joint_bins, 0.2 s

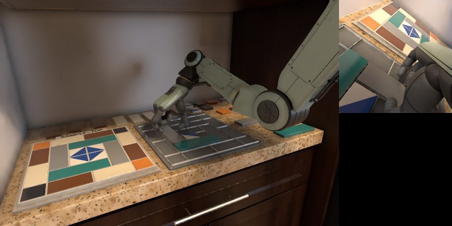R joints -1 22 89 39 -105 -71, 581 141 23, -5 2 -100, 8 100 1, 31, tips 22 21 131, 21 91 132, 8 52 89, -13 48 79. Torso joints 732. Base. Camera -50 501 341, 82 -47 -32, -50 -86 -3

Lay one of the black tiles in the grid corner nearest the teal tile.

137 129 132 126 132 144 70 128 128 128 128 128 128 128 128 128 128 128 128 128 128 128 128
